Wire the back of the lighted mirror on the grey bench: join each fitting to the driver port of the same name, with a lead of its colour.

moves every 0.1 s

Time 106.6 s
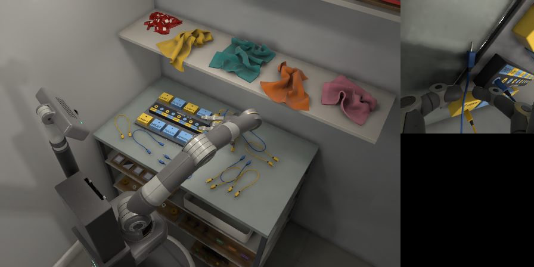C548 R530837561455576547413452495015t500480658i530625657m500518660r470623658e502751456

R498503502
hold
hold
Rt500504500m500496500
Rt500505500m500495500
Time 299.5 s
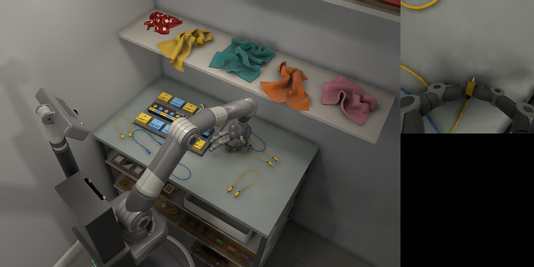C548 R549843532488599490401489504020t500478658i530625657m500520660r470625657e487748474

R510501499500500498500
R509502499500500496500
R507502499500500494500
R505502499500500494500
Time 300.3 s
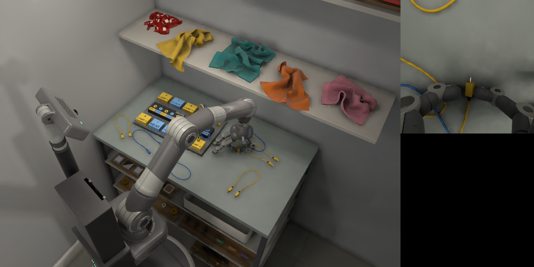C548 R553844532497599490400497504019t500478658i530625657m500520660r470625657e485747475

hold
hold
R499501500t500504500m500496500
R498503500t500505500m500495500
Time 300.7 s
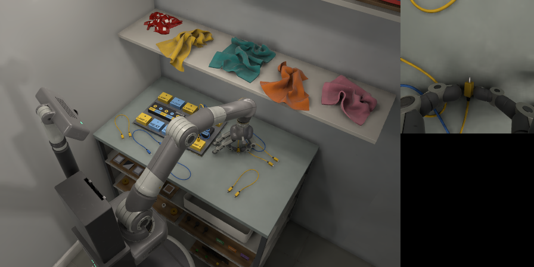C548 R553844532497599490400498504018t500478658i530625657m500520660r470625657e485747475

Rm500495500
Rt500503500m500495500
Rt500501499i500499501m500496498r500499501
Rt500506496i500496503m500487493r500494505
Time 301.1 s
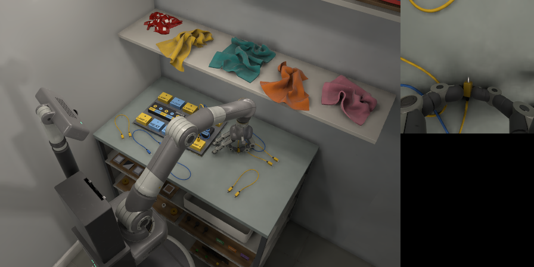C548 R553844532497599490400498504011t500482657i530624657m500516660r470624657e485747475

Rt500511493i500494505m500480488r500493506
Rt500512493i500492506m500479487r500492506
Rt500512494i500492506m500479488r500492506
Ri500492506
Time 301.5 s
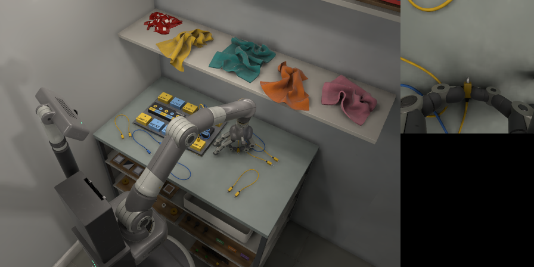C548 R552845532497599490400497504006t500484655i530616663m500514659r470620661e485747475

Ri500492505r500492506
Ri500492505m500479487
Rt500511495i500492505r500492506
R500498498
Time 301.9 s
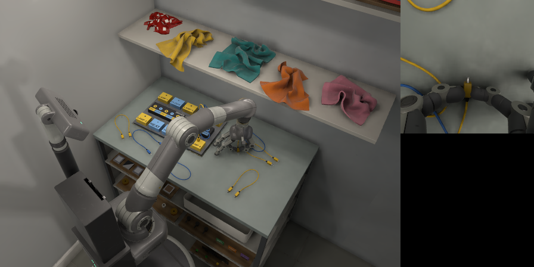C548 R552844532496599490400496504006t500484655i530608668m500514660r470617663e485747475

R500495496i500493504r500492506
R497492492501501499500i500493504m500478486r500492505
R493490488502502500500t500511495i500494504r500492505
R488490482504502501500i500495503r500492505
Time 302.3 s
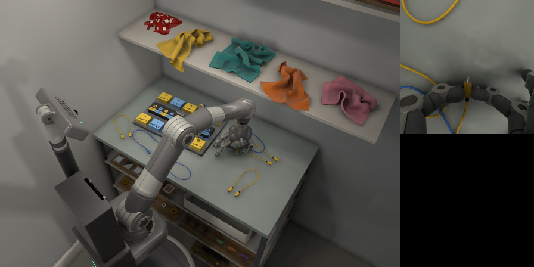C548 R550841528496600493400496506006t500485655i530601673m500514660r470608669e483743472

R486493478505503502500i500494503r500492505
R485493476506504502500i500495503r500492505
R485491477508504502500r500492504
R486483481512506502500
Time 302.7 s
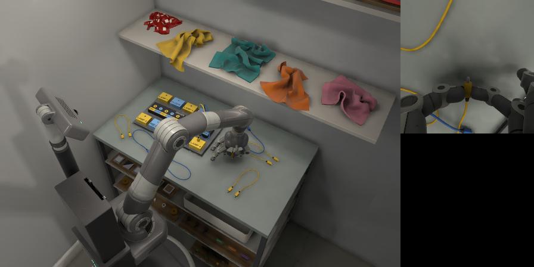C548 R544838519494600502401493510006t500485655i530596676m500514660r470599675e476734460

R489473487516508502500
R491460494521510501500i500499500r500497501
R492451501525512499500
R493448508526514497500
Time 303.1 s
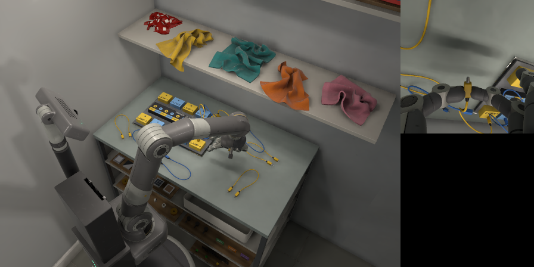C548 R539819517499593538404488525006t500485655i530594677m500514660r470594676e463724444

R494449516525515496500
R495452525523516496500
R495455532521517495500
R494458536520517493500
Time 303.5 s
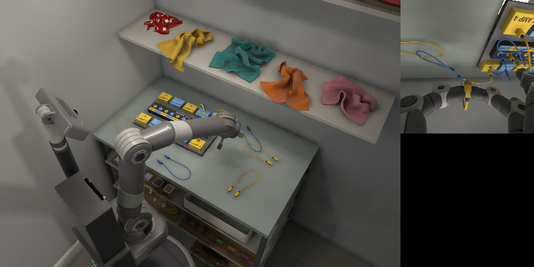C548 R538798530519575564412484544006t500485655i530594676m500514660r470594676e447719434

R492462536518516492500
R490472532512514494500
R488483528508512495500
R487488526506512496500
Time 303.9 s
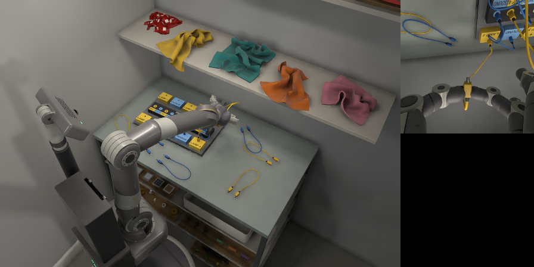C548 R534787542537562569420483558006t500485655i530594676m500514660r470594676e437719431

R487491522504510497500
R488495517502507498500
R490498514501505499500
R490498513501505499500
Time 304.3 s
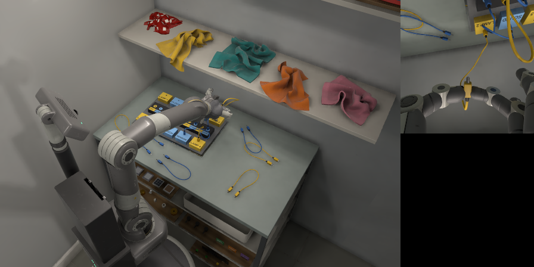C548 R529784550548558566428484567006t500485655i530594676m500514660r470594676e435719431

R490499513501505499500
R490499513501505499500
R490499513501506499500
R490499513501506500500
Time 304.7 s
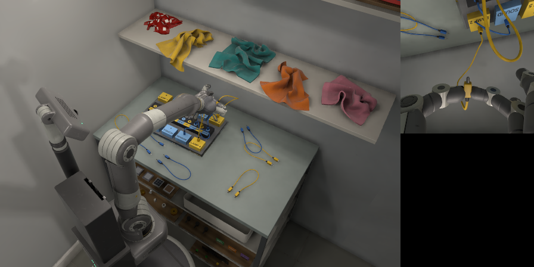C548 R525784556554556562433484573006t500485655i530594676m500514660r470594676e435719433

R490499513500506500500
R490500513500506499500
R489500513501506499500
R489499513501506499500
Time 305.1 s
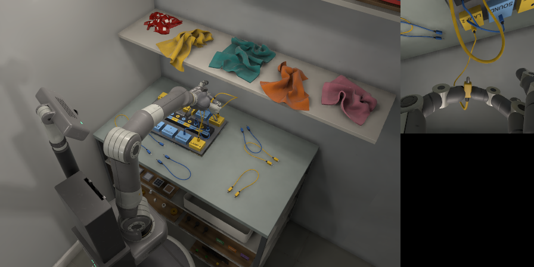C548 R520784562560556557440484578006t500485655i530594676m500514660r470594676e438719436

R490498513500506499500
R488500514500506499500
R482504517500509499500
R475508520499511498500
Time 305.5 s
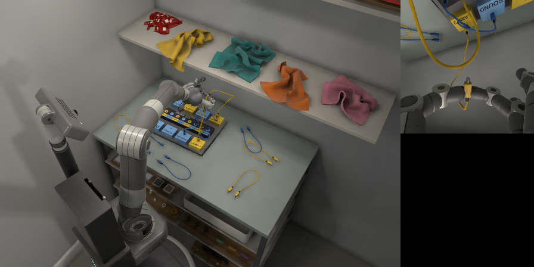C548 R514785569567555549450485585006t500485655i530594676m500514660r470594676e447720440

R472511521498512498500e534512533
R471514519498513499500e532515539
R470517517498513500500e523517544
R469521515497513500500
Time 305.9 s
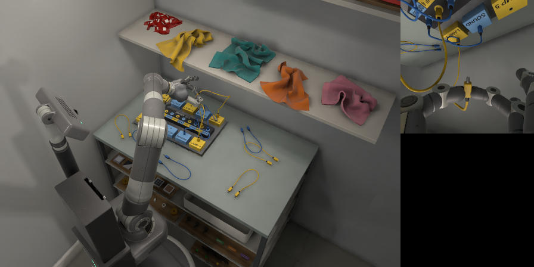C548 R501791577576556534467488594006t500485655i530594676m500514660r470594676e460726457

R470528512497513500500
R475536507497512500500
R485544499496509500500
R495547492497506500500e506515523
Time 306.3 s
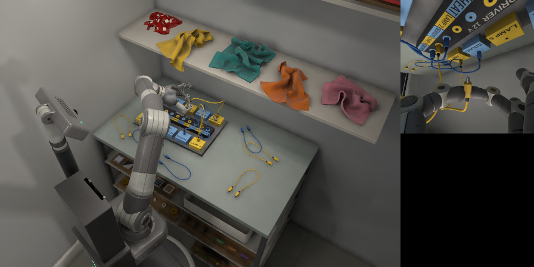C548 R492809579580558518483493598006t500485655i530594676m500514660r470594676e460735475

R503547489498504500500e510513516
R507542491498502501500e510512512
R506531495499501501500
R505519497
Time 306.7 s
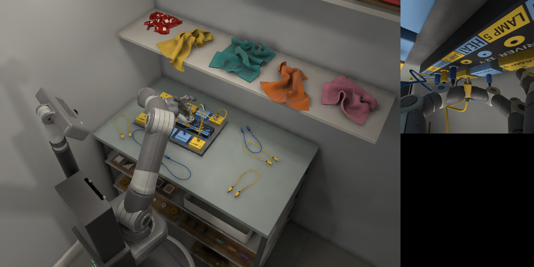C548 R494825576580558515486494599006t500485655i530594676m500514660r470594676e464740481

R502507499
hold
R500500500
hold
hold
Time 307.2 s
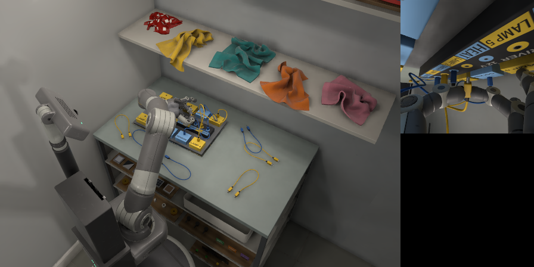C548 R495826576580559515486494599006t500485655i530594676m500514660r470594676e465740481

Ri500512494r500511494
Ri500513493r500513493
Ri500513493r500513493
Ri500513492r500513492
